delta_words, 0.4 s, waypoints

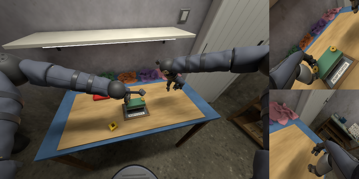R 249 409 441, 0 100 0, 93 0 36, 36, tips 15 22 124, 24 72 125, 6 72 125, -10 40 66, -21 39 60. L -47 438 357, 0 100 -1, -7 -1 -100, 17, tips 15 -30 124, 25 -62 126, 6 -62 125, -10 -43 56, -22 -42 51. Base. Head -2 43. Camera 557, 0 69 73, 100 0 0

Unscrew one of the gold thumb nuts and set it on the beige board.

R right 0 tipaway 0 open 1t500500500i500500500m500499500r500500500l500500500 L up 1 ccw 55 close 15t503479493i497511496m499510496r500500500l501501500 B500500500
